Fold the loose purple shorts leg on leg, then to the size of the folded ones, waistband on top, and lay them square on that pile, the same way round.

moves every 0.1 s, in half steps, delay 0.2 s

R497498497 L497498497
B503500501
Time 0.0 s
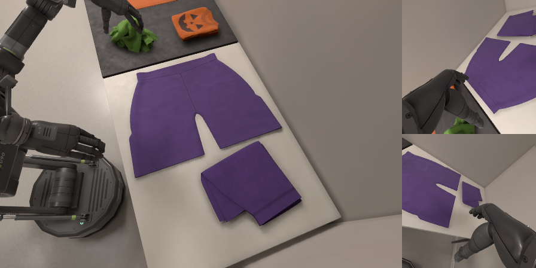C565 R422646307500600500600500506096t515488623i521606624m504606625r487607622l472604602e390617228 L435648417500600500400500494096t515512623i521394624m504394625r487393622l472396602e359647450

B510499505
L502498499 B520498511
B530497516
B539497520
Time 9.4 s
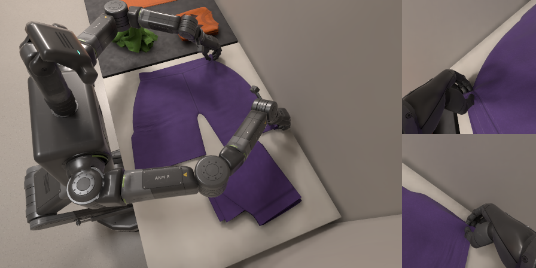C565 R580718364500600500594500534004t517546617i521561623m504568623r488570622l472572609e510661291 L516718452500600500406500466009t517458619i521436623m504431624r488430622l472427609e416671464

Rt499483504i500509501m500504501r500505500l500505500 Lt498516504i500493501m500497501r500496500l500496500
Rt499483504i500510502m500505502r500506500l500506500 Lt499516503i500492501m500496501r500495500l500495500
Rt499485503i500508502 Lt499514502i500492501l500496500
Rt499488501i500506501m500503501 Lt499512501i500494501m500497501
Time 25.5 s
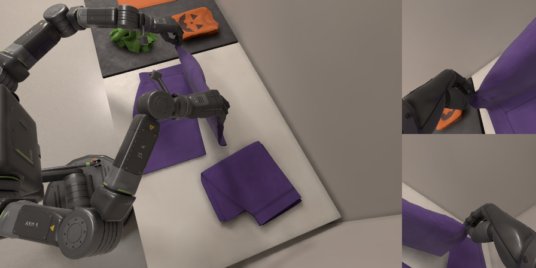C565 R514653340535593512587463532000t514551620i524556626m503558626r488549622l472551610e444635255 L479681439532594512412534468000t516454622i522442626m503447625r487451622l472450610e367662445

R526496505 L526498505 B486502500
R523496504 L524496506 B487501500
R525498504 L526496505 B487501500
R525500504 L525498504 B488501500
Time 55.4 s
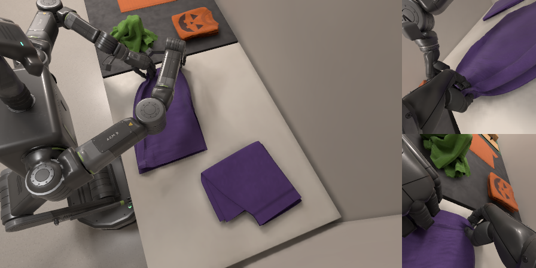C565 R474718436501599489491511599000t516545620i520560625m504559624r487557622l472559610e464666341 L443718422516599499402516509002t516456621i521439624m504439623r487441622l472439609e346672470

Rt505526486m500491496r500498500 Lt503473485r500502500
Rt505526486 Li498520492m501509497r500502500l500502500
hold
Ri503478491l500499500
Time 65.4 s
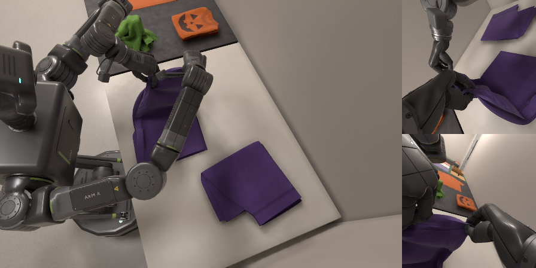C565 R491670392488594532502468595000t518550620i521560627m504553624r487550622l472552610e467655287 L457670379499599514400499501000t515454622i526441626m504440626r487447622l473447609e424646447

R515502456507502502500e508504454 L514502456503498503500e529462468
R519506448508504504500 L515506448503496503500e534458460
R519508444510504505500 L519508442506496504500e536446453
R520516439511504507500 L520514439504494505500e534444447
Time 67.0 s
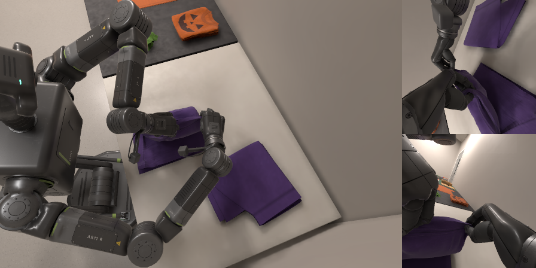C565 R506690350480580556514446583000t518550620i520560627m504553624r487550622l472552610e465683249 L473690338488593534401491490000t515454622i526442626m504440626r487447622l473447609e450624398

R516540458505502502500 L515542456505500502500
R514536463 L512538459505500502500
R511532468503500503500 L511534466
R509526473503500503500 L508526471503500501500e513534465
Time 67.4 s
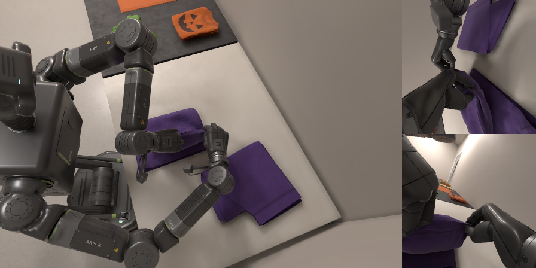C565 R509698341479578559515443581000t518550620i520560627m504553624r487550622l472552610e461689245 L476698328486591538401489489000t515454622i526442626m504440626r487447622l473447609e455628385

R507518485 L504516483e510526481
R502506495 Le506516493
hold
hold
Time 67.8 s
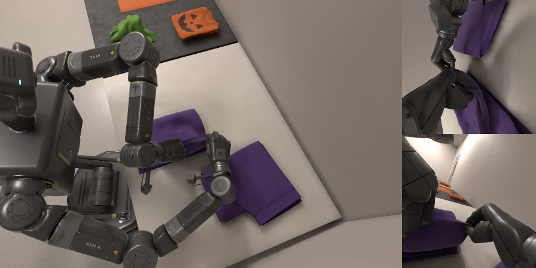C565 R511703336478576561516442580000t518550620i520560627m504553624r487550622l472552610e460692243 L478703324485590540401489489000t515454622i526442626m504440626r487447622l473447609e457633378

hold
hold
R501500497 L500504496500500500500e506516498
R502502493502500499500 L501506491503500501500e508526488
R505506490 L501510485503500503500e508528482
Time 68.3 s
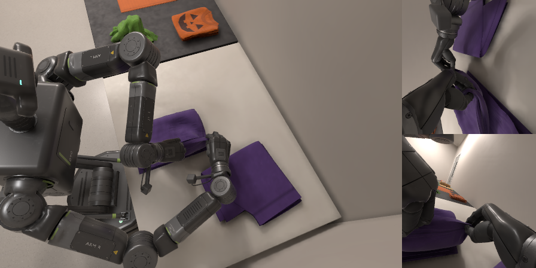C565 R511703336478577560516442580000t518550620i520560627m504553624r487550622l472552610e460692243 L478703324486590540401489489000t515454622i526442626m504440626r487447622l473447609e457634378

R506508487502498499500 L501510480505500502500e507528474
R507510485502498499500 L503514480505500502500e507530474
R506512483504498499500 L504516477508500504500e507536467
R508510480504498499500 L504516477508500504500e504532466
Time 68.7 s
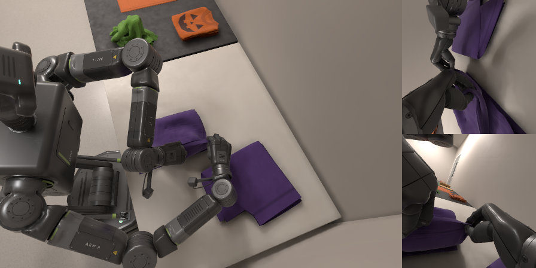C565 R512704334478576561515441579000t518550620i520560627m504553624r487550622l472552610e459693243 L479704321485589543401489488000t515454622i526442626m504440626r487447622l473447609e458638374

R508508480 L502516476508500504500e503532463
R508508482501498497500 L502514478506500504500e503532467
R507508485501498497500 L503514480506500504500e502534471
R507506489502498499500 L501512485r501502499e502530478
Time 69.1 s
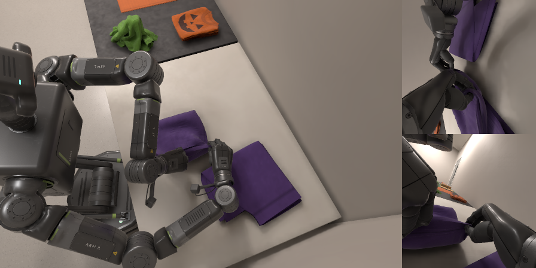C565 R513707330477575562513439578000t518550620i520560627m504553624r487550622l472552610e459694243 L480707317483586548402487488000t515454622i526442626m504440626r487447623l473447609e459644368

R505504492 L500510487503502501500e502526482
R503500497502500499500 Le500518487
L496502495501500502500
R501498502
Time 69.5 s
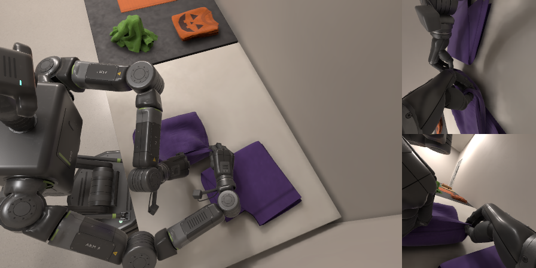C565 R515709328477574563512438578000t518550620i520560627m504553624r487550622l472552610e459695243 L481709314482584551402486487000t515454622i526442626m504440626r487446622l473447609e459649364

hold
hold
R499498509 L493502505
R496498517 L489502511
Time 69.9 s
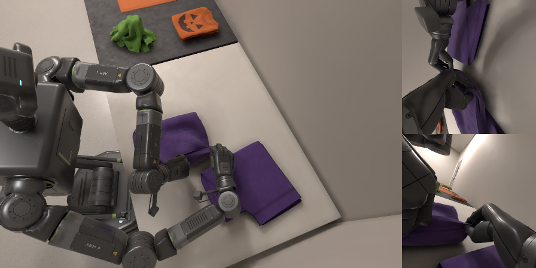C565 R515709327477574563511438577000t518550620i520560627m504553624r487550622l472552610e458695243 L481710313481583552402486487000t515454622i526442626m504440626r487446622l473447609e459650363

R492498524 L487504516
R492498529 L487504516
R494500524 L488502513
R496500518 L491502510
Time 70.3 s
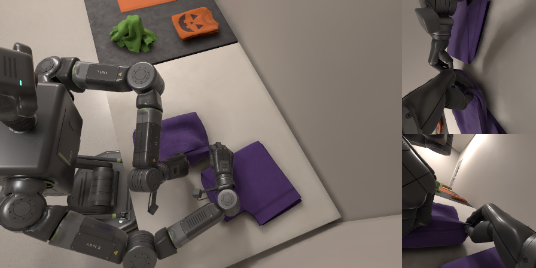C565 R514709329477574563511438577000t518550620i520559627m504553624r487550622l472552610e458695243 L480710315482584552402486487000t515454622i526442626m504440626r487446622l473447609e460650365

R500498511497500499500t500516491i499481492m501495498r500502500l500503500 Lt503480490i494517493m500511496r500500499l499498500
R500494506496500500500t498500500i500490497m501500500r500505500l500505500 Lt501497499i495508497m500506498r500497499l499495500
R501494504493502498500t497482504i501503499m500509501r500510500l500513500 Lt500514502i496497499m500498499r500492499l500492500
R499494503492502496500t496486504i501498499m500504501r500506500l500505500 L495500498t502511503i498501499m501502499r500495500l500494500
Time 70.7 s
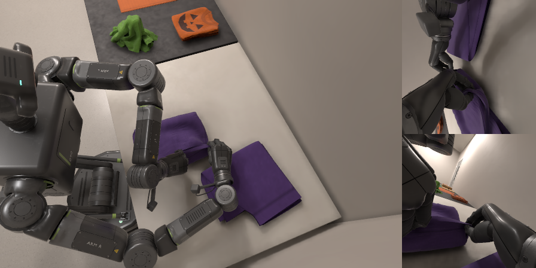C565 R513710332477574563511438578000t518550620i520559626m504553624r487550622l472552610e459696245 L480710317482584552402486487000t515454622i525441626m504440626r487446622l473446609e460650367

R498494501490500495500t496482503i500504499m500509501r500509500l500508500 L497500497497500499500t502516502i498495499m501497498r500492500l500492500
R497494499490500495500t497490501i500502500m500502500r500503500l501502499 L499498498495500498500t501508501i499497500m500499499r500497500l500496500
R499494496490500497500t499492500i500507500m500507500r500508500l501507500 L501498497495500498500t500508500i500491500m500492499r500493500l500492500
R500496494490500497500t500496500i500506500m500505500r500506500l500506500 L502498495495500498500t500505500m500493501r500493500l500493500
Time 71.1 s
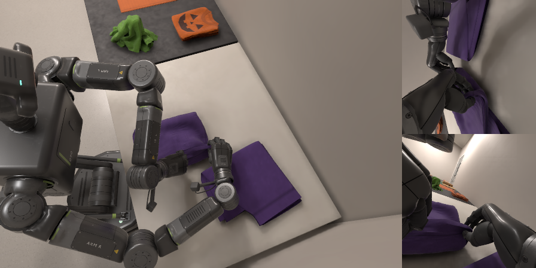C565 R513709332479578559510442581011t515534625i521559625m504560625r487559622l472561610e459694244 L479710317481584551402486487012t515467624i521440625m504439625r487439622l472438609e460650366

R502494489490500497500 L502498489495500498500
R504494483490500497500e506476493 L504498483495500498500
R508494476490500495500 L506496476493500498500
R510496471490500495500 L508494471490500497500
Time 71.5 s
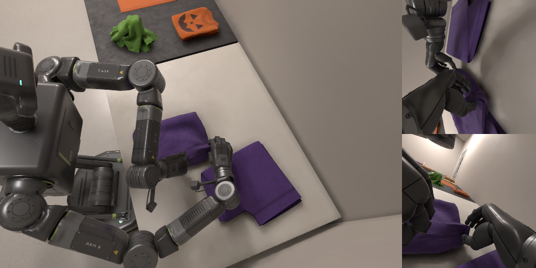C565 R514708331481582554509447584026t514526625i521566625m504567625r487567622l472569609e460691243 L480710315483586548402487488029t515475624i521431625m504431625r487431622l472429609e460650366

R511496466488500496500 L511494466488500496500
R511494466486500497500 L513490465487500494500
R512488463483502496500 L513484465485500493500
R511484466481504494500t501499500i500501500m500501500r500502500l500502500 L511478468482500492500t500501500i500499500m500499500r500499500l500498500
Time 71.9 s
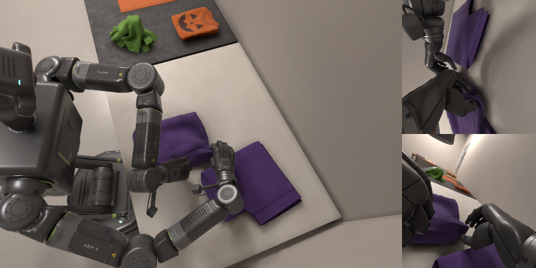C565 R516708326483586549508452587027t514526625i521567625m504567625r487568622l472569609e461687241 L481710310484588544401488488030t515475624i521431625m504431626r487430622l472429609e460651364

R510474469478506493500t501498500i500502500m500502500 L508468471478502493500
R509462473476508494500t500499500i500501500m500501500 L505458479476504492500t500503500i500498500m500498500r500498500l500497500
R506450481472510493500t500496500i500504500m500504500r500503500l500504500 L503446490473506491500i500498500m500498500r500498500
R502442489470514494500t500498500i500502500m500502500r500502500l500502500 L500438500471508492500i500498500m500498500e503474548
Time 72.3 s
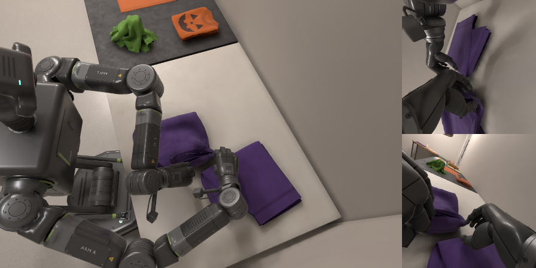C565 R519706317487592537509464593028t515525625i521568625m504568625r487569622l472571609e461682238 L485707302488594533401491490031t515476624i521430625m504430626r487429622l472427609e459650363

R499438496472516493500t500495500i500505500m500505500r500505500l501505500 L496438508471510492500t500503500i500497500m500497500r500497500l500497500e502474557
R496444501474518495500 L492446514474510493500e498468558
R497466503484512497500 L493466511
R497486503493506498500
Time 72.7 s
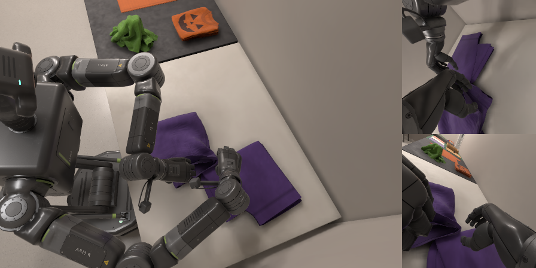C565 R520696313493598520516481597034t515522625i521571625m504571626r487572622l472574610e462671235 L485696300495599515400495497036t515479624i521428625m504427626r487427622l472425609e460645372

R498498501
L500500500500500500500
hold
hold
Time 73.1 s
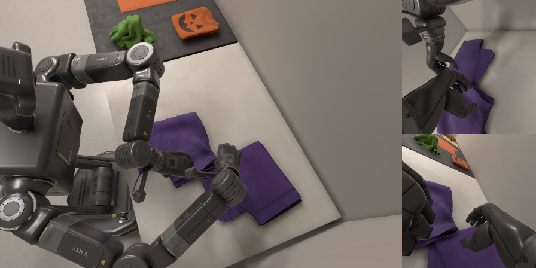C565 R520692313495599513522488597040t515520625i521574625m504574626r487575622l473577610e463667235 L485692301497600509400497500039t515480624i521426625m504426626r487425622l472423609e460642376

hold
R496498506 L497498503
R496498508
L497498503
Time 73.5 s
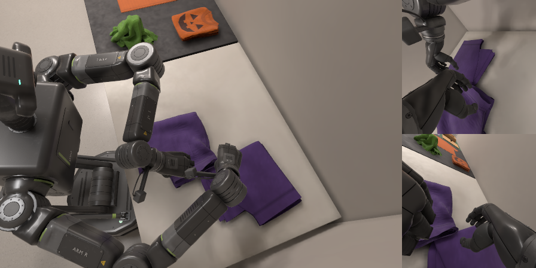C565 R520692313495599513521488597040t515520625i521574625m504574626r487575622l473577610e463667235 L485692301497600508400497500039t515480624i521426625m504426626r487425622l472423609e460642376

hold
hold
hold
B497502497
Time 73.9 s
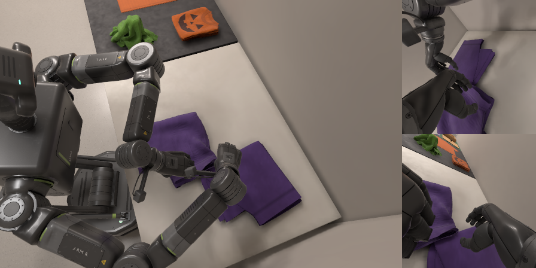C565 R520692314495599513521488597040t515519625i521574625m504574626r487575622l473577610e463667236 L485692301497600509400497500039t515480624i521426625m504426626r487425622l472423609e460642377

B491508491
B483516482
B474524473
B467531465
B461537459
